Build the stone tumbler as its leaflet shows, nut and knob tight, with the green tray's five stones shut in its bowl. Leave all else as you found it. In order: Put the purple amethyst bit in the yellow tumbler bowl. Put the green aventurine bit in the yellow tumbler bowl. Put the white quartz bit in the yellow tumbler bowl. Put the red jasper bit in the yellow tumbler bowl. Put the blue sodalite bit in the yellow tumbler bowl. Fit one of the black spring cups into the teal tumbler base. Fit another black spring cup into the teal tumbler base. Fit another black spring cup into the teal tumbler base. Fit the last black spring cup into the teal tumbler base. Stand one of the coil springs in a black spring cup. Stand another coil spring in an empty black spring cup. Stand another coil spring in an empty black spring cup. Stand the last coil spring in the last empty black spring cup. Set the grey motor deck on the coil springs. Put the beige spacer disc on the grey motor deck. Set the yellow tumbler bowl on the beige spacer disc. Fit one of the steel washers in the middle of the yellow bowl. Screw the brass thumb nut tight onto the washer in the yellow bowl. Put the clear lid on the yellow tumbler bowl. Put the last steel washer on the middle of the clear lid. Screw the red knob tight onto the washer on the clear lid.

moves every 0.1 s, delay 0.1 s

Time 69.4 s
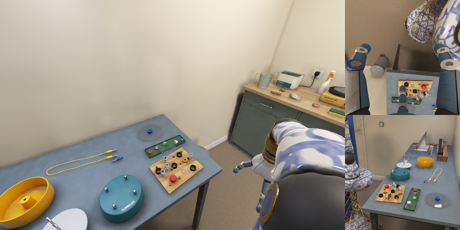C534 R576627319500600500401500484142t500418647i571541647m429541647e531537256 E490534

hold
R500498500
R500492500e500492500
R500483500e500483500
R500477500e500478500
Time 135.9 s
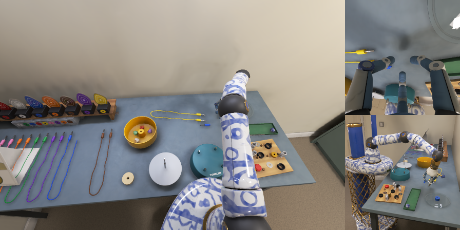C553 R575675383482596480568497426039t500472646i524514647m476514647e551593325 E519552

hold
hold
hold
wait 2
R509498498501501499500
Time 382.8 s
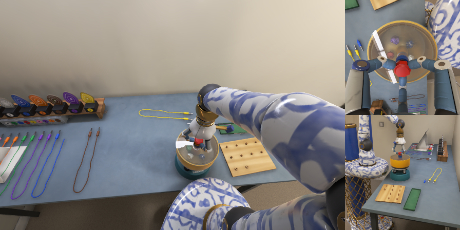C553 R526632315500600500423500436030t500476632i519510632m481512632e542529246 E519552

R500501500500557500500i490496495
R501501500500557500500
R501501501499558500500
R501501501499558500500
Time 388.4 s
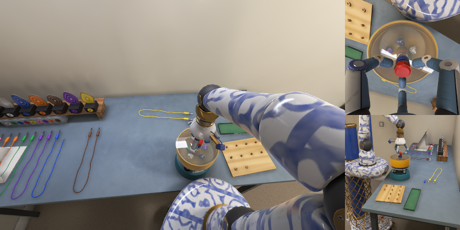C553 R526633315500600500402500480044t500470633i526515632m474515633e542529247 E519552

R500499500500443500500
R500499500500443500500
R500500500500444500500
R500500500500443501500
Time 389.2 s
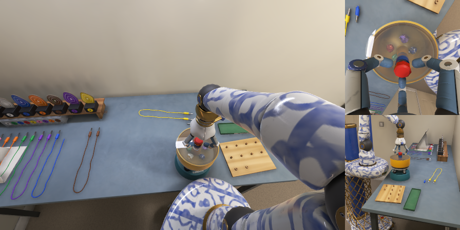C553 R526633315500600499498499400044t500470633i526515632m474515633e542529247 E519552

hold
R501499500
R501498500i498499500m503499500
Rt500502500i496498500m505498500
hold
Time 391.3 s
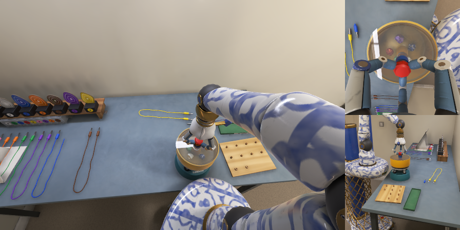C553 R526633315500600500448500415029t500477632i519511632m480512632e542529246 E519552

R500501501500558500500
R501501501500558500500
R501500501500558500500
R501500501499558500500
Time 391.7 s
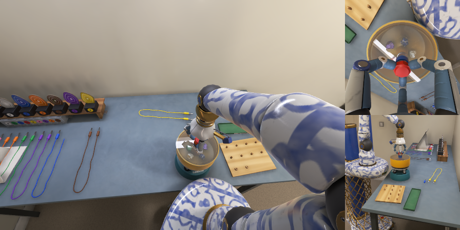C553 R526633315500600500402500482029t500477632i519511632m480512632e542529246 E519552

R501501501499558500500
R501501501500557500500
R501500500500558500500
R501500500500558500500e496501499
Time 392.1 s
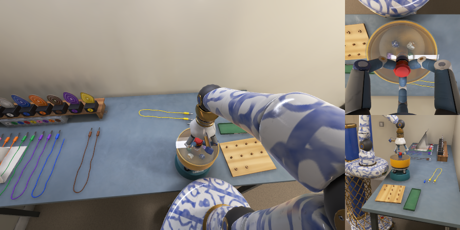C553 R526633315500600500421500561029t500477632i519511632m480512632e542529246 E519552

R501501500500557500500
R501501500500557500500
R502501500499557500500
R501501500499557500500
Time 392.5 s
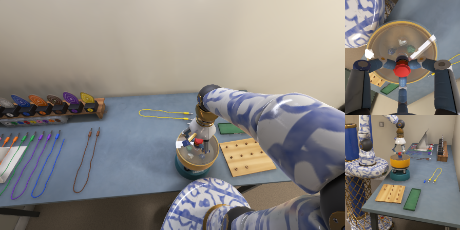C553 R526633315500600500492500600029t500477632i519511632m480512632e541529246 E519552

R501501500500558500500
R501501499500557500500
R501501499500557500500
R501501499500557500500
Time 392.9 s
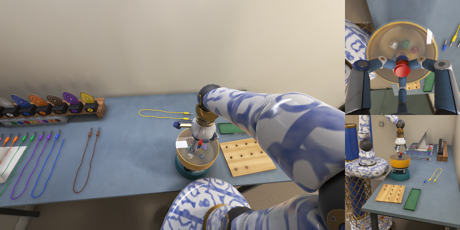C553 R526633315499600500569500572029t500477632i519510632m480512632e540529246 E519552

R501501499500557500500
R500501499499557500500
R500501499499558500500
R500501499500557499500
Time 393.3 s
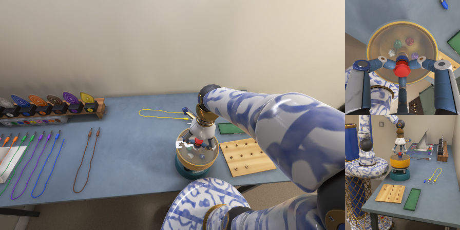C553 R526633315499600500600501497029t500477632i519510632m480512632e540529246 E519552

R500501500500557499500
R500501500500557500500t500505497i490497495m507494496
R500501500500557500500
R500501500500553500500t500504498i493497496m506496497
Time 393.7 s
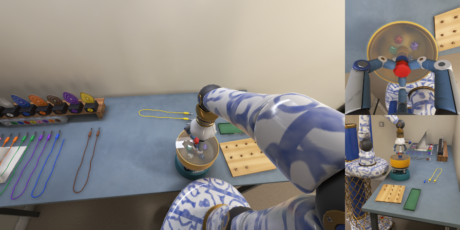C553 R526633315500600500565500424029t500477631i519511632m479511632e540529246 E519552

R500501500500534500500t500501500i498499499m502499499
R500501500500513500500t500499500i501500500m500501500
Rt500498500i501500500m499501500
Rt500498500i502501500m499501500
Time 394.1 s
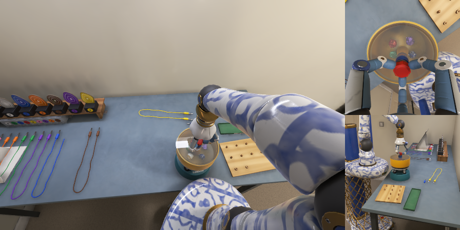C553 R526633315499600500538500408033t500475632i520512632m479513632e539529246 E519552

R500500500t500497500i502501500m498501500
Rt500495500i506503500m496502500
Rm495502500
R500500500t500497501m497501501
hold
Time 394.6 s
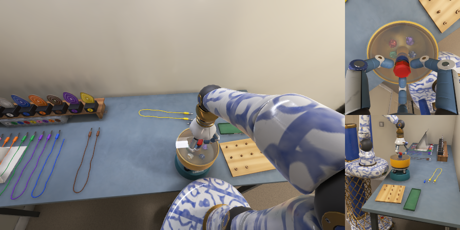C553 R526633315499600500539500408042t500471632i525514632m475515632e539529246 E519552

Ri501501501
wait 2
R500500500500477500500
R500500500500454500500
R500500500500444500500
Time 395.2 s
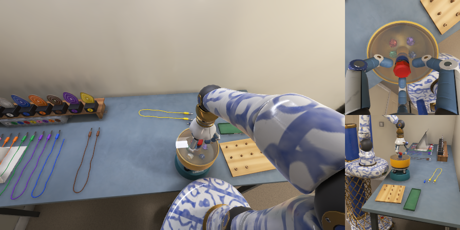C553 R526633315500600500558500419044t500470633i526515633m474515633e540529246 E519552

R500500500500443500500
R500500500500443500500
R500500500500443500500
R500499500500443500500
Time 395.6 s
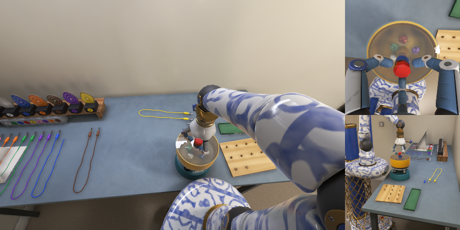C553 R526633315500600500599500489044t500470633i526515633m474515633e540529246 E519552

R500499500500443500500
R501500500500443500500
R501500500499442500500
R500500500499443500500
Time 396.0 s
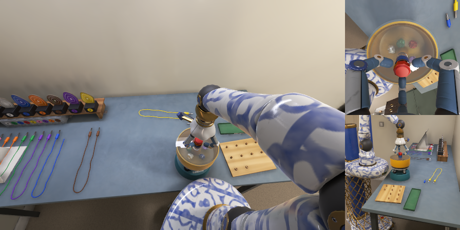C553 R526633315500600500575500566044t500470633i526515633m474515633e541529246 E519552

R500500500500443501500
R500500500500443501500
R500500500500443500500
R500500500500442500500
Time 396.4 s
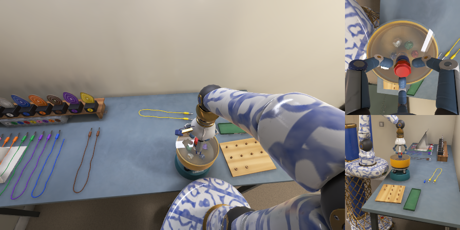C553 R526633315499600500501500600044t500470633i526515633m474515633e541529247 E519552

R500500500500443500500
R500499500500443500500
R500499500500443500500
R500500500500443500500
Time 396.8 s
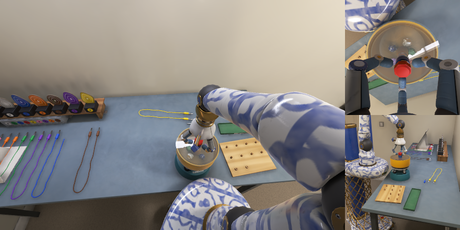C553 R526633315500600500426500568044t500470633i526515633m474515633e541529246 E519552

R500500500500442500500
R500500500500443500500
R500500500500443500500
R501500499500444500500
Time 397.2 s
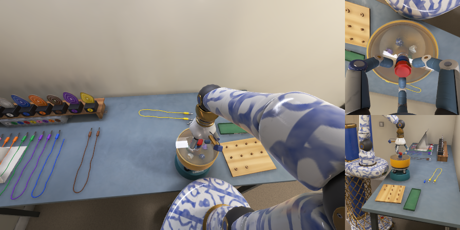C553 R526633315500600500401500490044t500470633i526515633m474515633e542529247 E519552

R500500500500443500500
R500499500500443500500
R500499500500443501500
R500500500500443501500
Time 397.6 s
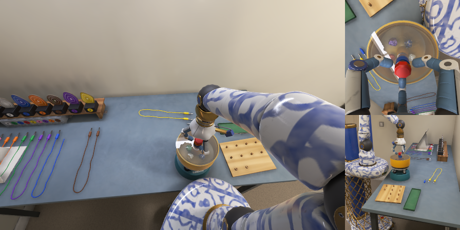C553 R526633315500600500440500420044t500470633i526515633m474515633e542529247 E519552

R500500500500447500500
R500500500500466500500
hold
hold
